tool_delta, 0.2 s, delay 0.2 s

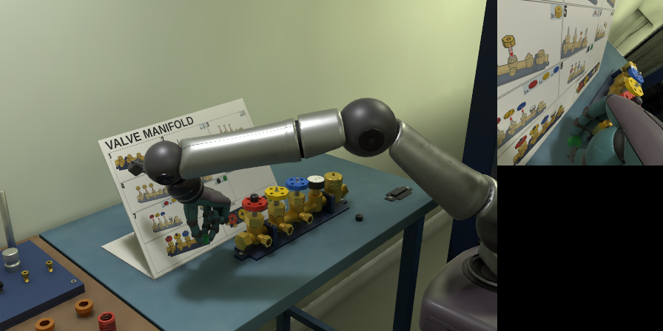R -97 563 979, 2 100 0, 53 -1 85, 11, tips 16 32 124, 24 58 125, 7 57 126, -10 40 59, -21 40 54. Base. Camera 632, 0 38 92, 100 1 0

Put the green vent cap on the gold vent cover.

R501587435498499474489t500508498i499497499m500495498r500501498l500501498
